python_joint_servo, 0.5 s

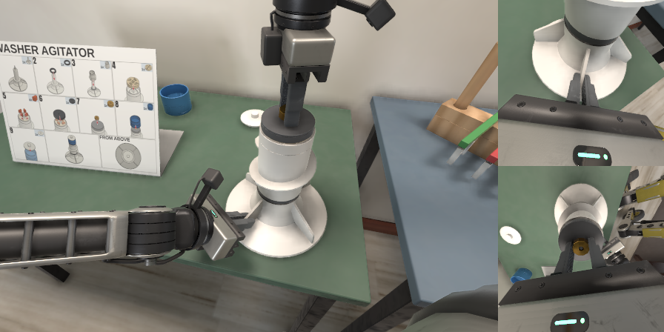R joints 119 51 -102 112 -69 93 166, 389 -205 262, 0 0 -100, -96 28 0, 28. L joints 77 19 -112 108 -150 28 49, 365 -123 38, 22 -74 -64, -96 -28 0, 6. Torso joints 297. Base. Head -22 46. Camera 115 -30 472, 65 -26 -72, -37 -93 0
right.servo_j([2.085, 0.899, -1.783, 1.959, -1.205, 1.632, 2.891])
right.gripper.move(0.028)
left.servo_j([1.336, 0.323, -1.949, 1.885, -2.614, 0.481, 0.862])
left.gripper.move(0.006)
torso.move(0.297)
base.move(0.000, 0.000, 0.000)
head.move(-0.380, 0.800)

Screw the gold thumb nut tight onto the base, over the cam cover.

right.servo_j([2.084, 0.900, -1.781, 1.961, -1.206, 1.632, 2.889])
right.gripper.move(0.040)
left.servo_j([1.338, 0.323, -1.951, 1.886, -2.614, 0.477, 0.858])
left.gripper.move(0.007)
